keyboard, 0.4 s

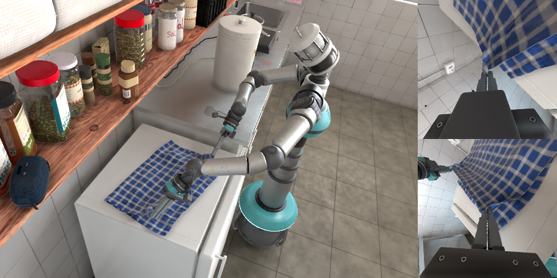R 141 995 995, -41 64 -65, -6 70 71, 2. L -77 995 657, -56 74 -39, 74 65 18, 3. Camera 1926, 8 67 74, 99 -12 0

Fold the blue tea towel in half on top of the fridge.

R> d27 f43 s18 i1 e2 l6 x2 L> d25 f42 s17 k8 e4 l11 x3
